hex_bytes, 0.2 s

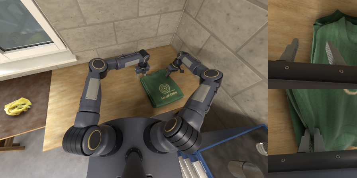R 315 750 561, -28 95 -12, -88 -31 -36, 6. L 65 695 518, 0 100 1, 93 0 37, 58. Base. Head -2 61. Camera 1577, 0 88 48, 100 0 0

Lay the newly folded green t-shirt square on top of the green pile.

7F78007C0800800800F3280080080080080080077F800800800800800
